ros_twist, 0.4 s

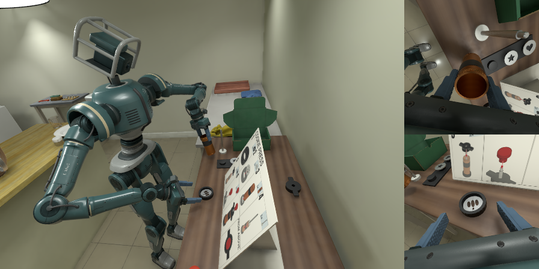R 421 -134 51, 57 65 -50, 73 -68 -4, 94. L 360 177 134, 25 -6 -97, 92 -31 26, 52. Base. Camera 771 -648 698, -40 77 -50, 91 39 -13

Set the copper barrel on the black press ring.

right_twist: {linear: {x: 0.018, y: 0.021, z: -0.017}, angular: {x: 0.02, y: -0.10, z: 0.00}}
right_gripper: {position: 0.094}
left_twist: {linear: {x: 0.125, y: -0.239, z: 0.017}, angular: {x: -0.13, y: -0.03, z: -0.01}}
left_gripper: {position: 0.046}
cmd_vel: {linear: {x: 0.000, y: 0.000}, angular: {z: 0.000}}
